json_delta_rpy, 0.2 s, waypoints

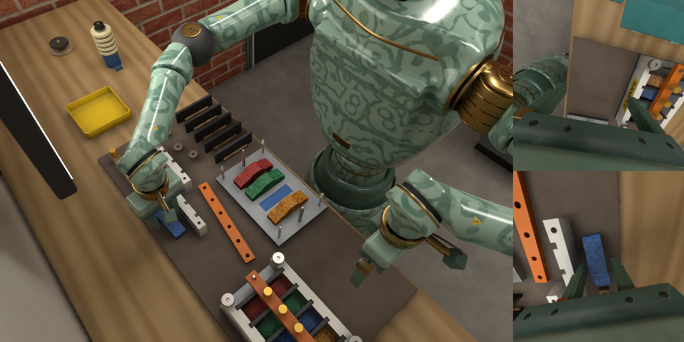R 637 -110 844, 0 0 -100, 100 9 0, 44. L 403 282 956, 0 0 -100, 100 -1 0, 110. Base. Camera 737 325 1597, -37 -43 -82, -76 65 1

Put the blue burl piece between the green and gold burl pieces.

{"right": {"position": {"x": 0.5, "y": 0.1, "z": 0.4}, "grip": 0.23}, "left": {"position": {"x": 0.0, "y": 0.0, "z": -0.1}}, "base": {"forward": -0.1, "left": 0.0, "turn_left": 0.0}}
